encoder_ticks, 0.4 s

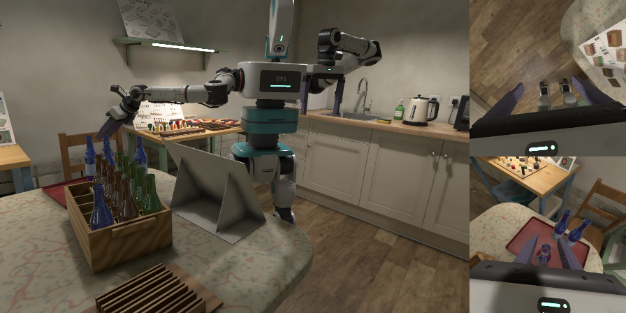R joints 82 16 96 102 97 43 3, 122 -776 985, -36 -61 -71, -86 50 0, 52. L joints 116 17 -94 87 -65 94 -109, 439 37 1129, 0 0 -100, 0 -100 0, 128. Torso joints 400. Base. Camera 1362 -558 1250, -92 27 -28, 27 96 4
2981,2230,3139,3209,3147,2537,2077,52,3369,2241,974,3043,1306,3122,803,128,400,0,0,2048

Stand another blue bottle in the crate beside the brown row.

2953,2230,3174,3195,3170,2514,2086,52,3369,2240,974,3043,1306,3122,803,128,400,0,0,2048
